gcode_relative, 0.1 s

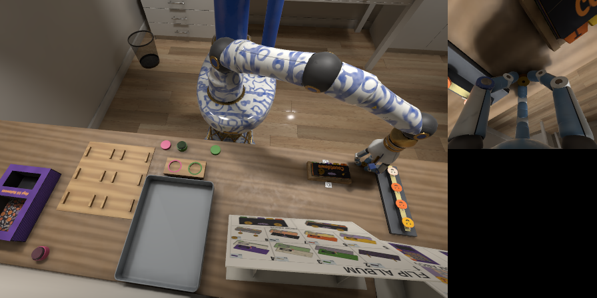R 298 564 15, 1 0 -100, -94 -33 -1, 18, tips 0 -16 147, 16 9 147, -15 9 147. Base. Camera 682 81 746, -47 -8 -88, -12 99 -2

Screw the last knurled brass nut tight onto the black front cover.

G91 G1 X0.0 Y0.0 Z0.0 A0.0 B0.0 C0.0 S2.5
M100 (thumb) 0.0 4.9 -1.8
M100 (index) -5.3 -3.2 -2.7
M100 (middle) 5.3 -3.2 -2.6
